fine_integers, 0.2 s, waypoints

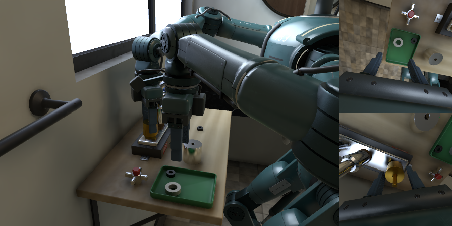R 446 146 86, -1 0 -100, -57 82 1, 53. L 320 314 129, -1 0 -100, 1 -100 0, 64. Base. Camera 229 762 392, 23 -89 -38, -97 -25 1
44595,14596,8601,9384,-29860,-37,5320,32002,31399,12873,-31375,-107,181,6372,0,0,0

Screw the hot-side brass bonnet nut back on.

44623,14597,8613,16224,-26792,-123,5320,32064,31335,12952,-31415,-245,254,6372,28,-12,-4
